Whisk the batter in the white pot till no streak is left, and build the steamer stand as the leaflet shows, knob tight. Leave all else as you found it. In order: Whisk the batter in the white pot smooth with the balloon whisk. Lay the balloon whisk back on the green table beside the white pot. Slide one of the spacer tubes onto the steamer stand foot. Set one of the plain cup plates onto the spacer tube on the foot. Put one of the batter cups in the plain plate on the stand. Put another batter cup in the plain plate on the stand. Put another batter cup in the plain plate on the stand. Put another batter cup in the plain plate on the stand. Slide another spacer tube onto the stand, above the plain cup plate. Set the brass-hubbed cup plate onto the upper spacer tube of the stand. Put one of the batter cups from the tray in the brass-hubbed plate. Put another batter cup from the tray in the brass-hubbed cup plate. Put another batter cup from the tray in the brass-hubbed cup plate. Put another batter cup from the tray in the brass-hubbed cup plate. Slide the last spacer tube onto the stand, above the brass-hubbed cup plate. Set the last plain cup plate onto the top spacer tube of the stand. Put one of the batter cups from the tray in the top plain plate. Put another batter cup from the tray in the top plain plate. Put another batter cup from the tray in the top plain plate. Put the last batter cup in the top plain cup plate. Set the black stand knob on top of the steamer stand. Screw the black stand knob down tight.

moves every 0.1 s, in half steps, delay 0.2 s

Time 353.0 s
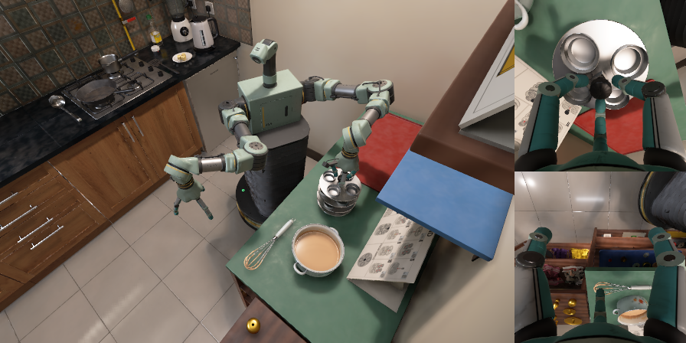C551 R425725388500600500594500535142t500418647i571541647m429541647e486685417 L576727417500600500418500558040t500528647i524486646m476486647e615667476

L501498502498342501500
L499498503500342500500
L501498504500342500500
L501498504500342500500
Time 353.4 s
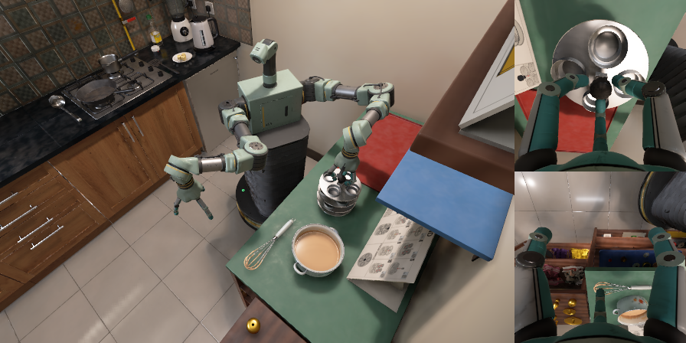C551 R425725388500600500594500535142t500418647i571541647m429541647e486685417 L576727417500600500402500481040t500528647i524486646m476486647e616669476

L501498504500342500500
L499498504500342500500
L499498503500342500500
L499496503500340500500
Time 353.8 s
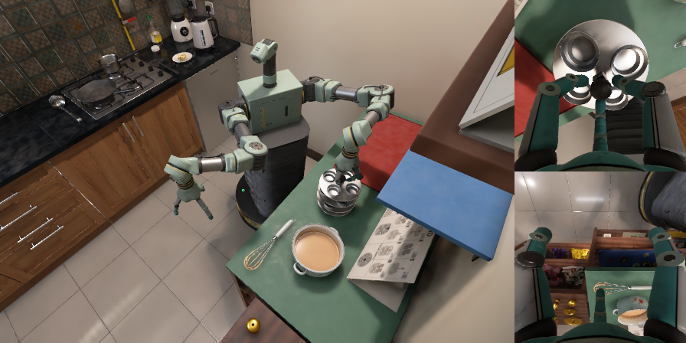C551 R425725388500600500594500535142t500418647i571541647m429541647e486685417 L576727418500600500445500416040t500528647i524486646m476486647e616672476

L499498503500340500500e500530489
L499498503500340500500
L499498503500342500500
L499498503500342500500
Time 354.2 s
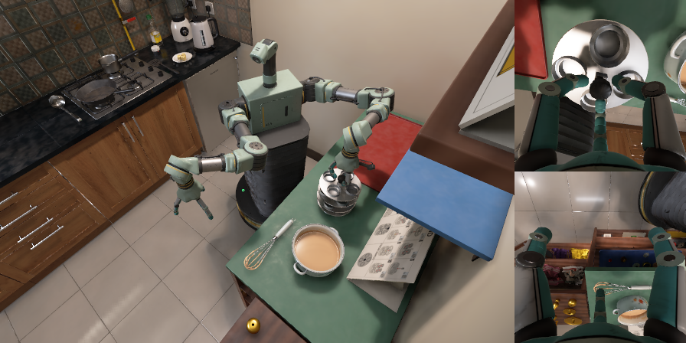C551 R425725388500600500594500535142t500418647i571541647m429541647e486685417 L576727418500600500523500403040t500528647i524486646m476486647e617675475

L499498503500342500500
L499498504500342500500
L501498502500342500500
L501498502500342500500
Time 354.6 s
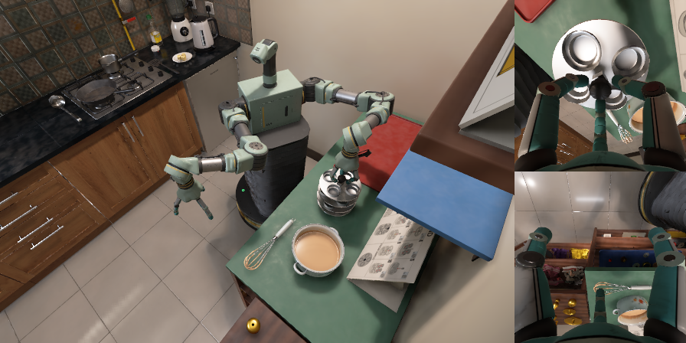C551 R426725388500600500594500535142t500418647i571541647m429541647e486685417 L576727418500600500586500449040t500528647i524486646m476486647e617679474

L501498502500342500500e495536485
L499498503500342500500
L499498503500342500500
L499498503500342500500
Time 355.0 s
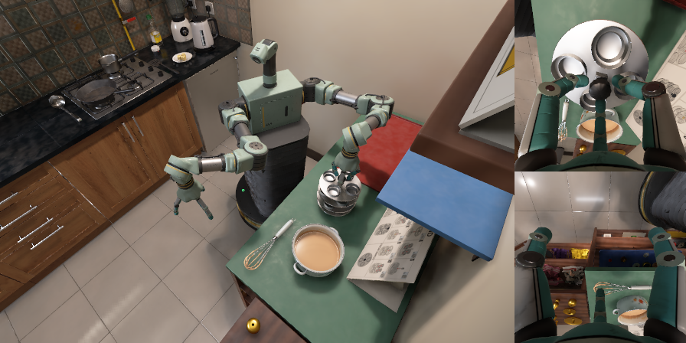C551 R426725388500600500594500535142t500418647i571541647m429541647e486685417 L576727418500600500596500527040t500528647i524486646m476486647e617683473

L499498503500350500500
L499496503500386500500
L501498502500430500500
hold
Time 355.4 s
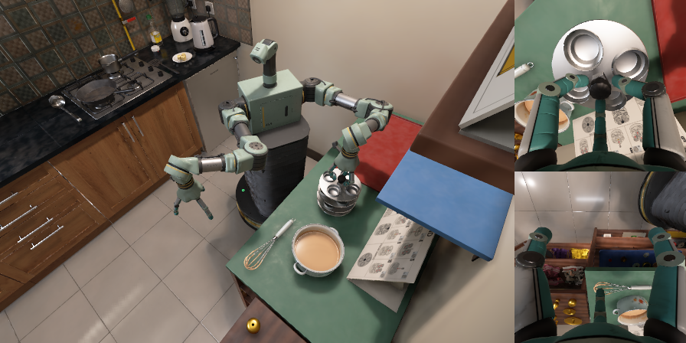C551 R425725388500600500594500535142t500418647i571541647m429541647e486685417 L576727418500600500548500588040t500528647i524486646m476486647e617688471

hold
hold
hold
Lt500496500i497502500m504502500
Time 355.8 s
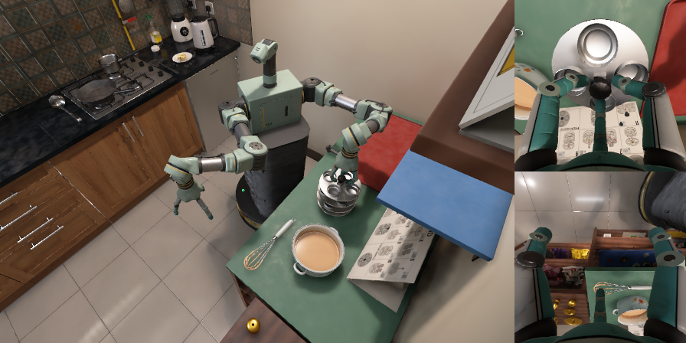C551 R425725388500600500594500535142t500418647i571541647m429541647e486685417 L576727418500600500528500596040t500528647i524486646m476486647e617689471

Lt500495500i496502500
Lt500495500i496502500m505502500
Lt500495500i496502500m505503500
Lt500499500i498501500m501501500
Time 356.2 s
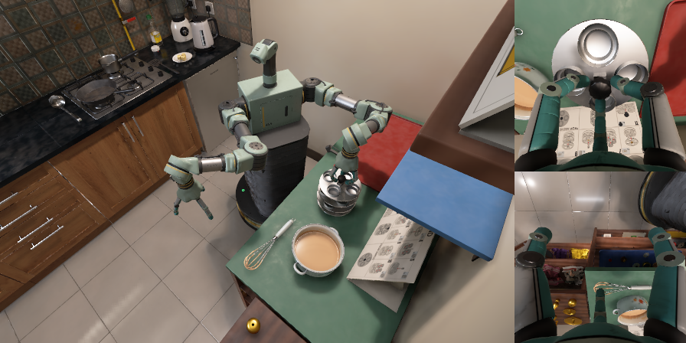C551 R425725388500600500594500535142t500418647i571541647m429541647e486685417 L576727418500600500528500596033t500524647i522488646m479488647e617689471

Lt500493497i492505496m508505496
L499498503500508500500t500487494i484510492m516509491
L499498503500546500500t500485493i482511490m518511490
L499496503500590500500i483510491m517510491
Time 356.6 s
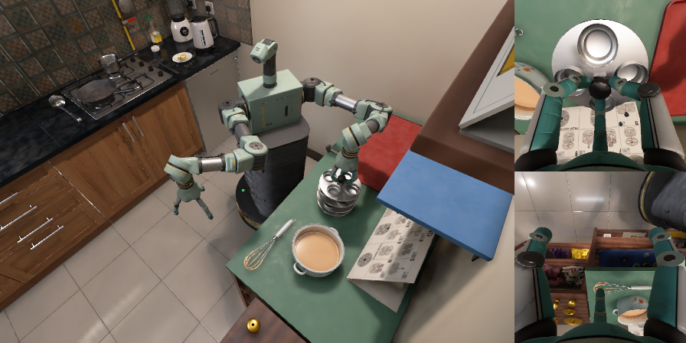C551 R425725388500600500594500535142t500418647i571541647m429541647e486685417 L576727418500600500528500596029t500522646i520488646m481489646e617689471

L499496504500628500500
L499496504500648500500
L499496504500656500500t500485493i482511490m519510490
L501496504500658500500
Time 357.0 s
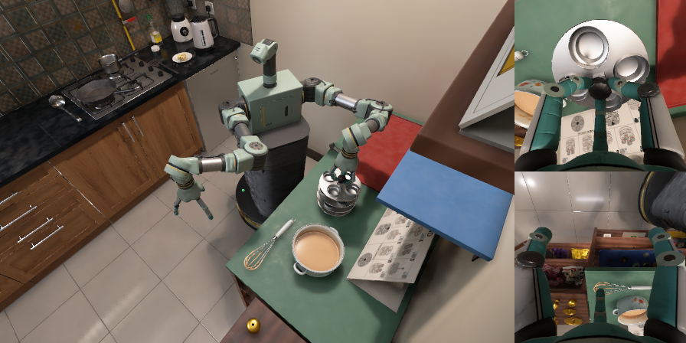C551 R426725388500600500594500535142t500418647i571541647m429541647e486685417 L576727418500600500565500576027t500522646i519489646m481489646e617685472

L501496504500660500500
L501496504500660500500
L501496504500660500500e497480503
L501496504500660500500
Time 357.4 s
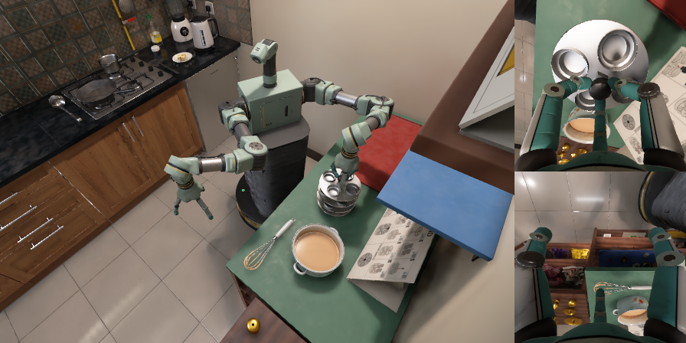C551 R425725388500600500594500535142t500418647i571541647m429541647e486685417 L576727418500600500600500505027t500521646i519489646m481489646e617680473

L501496504500660500500
L501496504500660500500
L501496504500660500500
L501496504500660500500
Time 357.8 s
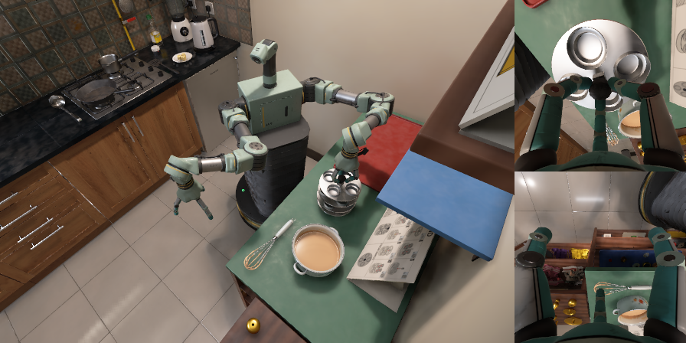C551 R425725388500600500594500535142t500418647i571541647m429541647e486685417 L576727418500600500572500431027t500521646i519489646m481489646e617677474

L501496502500660500500
L501496502500660500500
L501496502500660500500
L501496502500660500500
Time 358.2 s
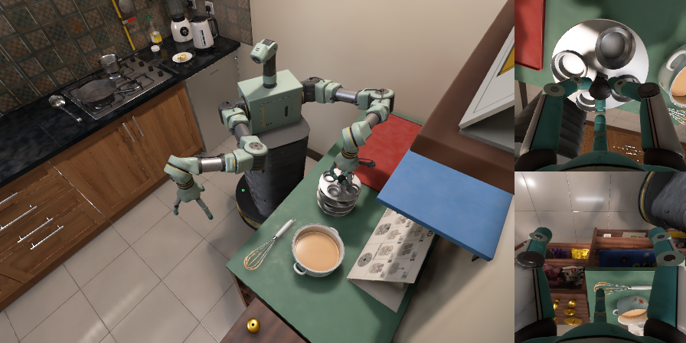C551 R425725388500600500594500535142t500418647i571541647m429541647e486685417 L576727418500600500499500400027t500522646i519489646m481489646e617673475

L501496502500660500500
L501496502500660500500i483512490m519510489
L501496502500660500500
L501496502500660500500
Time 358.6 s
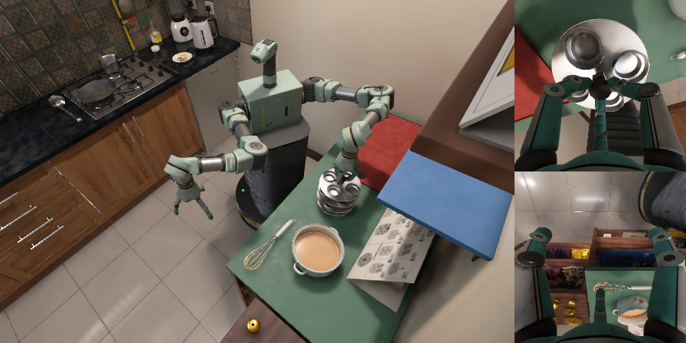C551 R425725388500600500594500535142t500418647i571541647m429541647e486685417 L576727418500600500426500432027t500521646i519489646m481489646e616670476

L501496502500660500500
L501496502500660500500
L501496502500660500500
L501496502500660500500
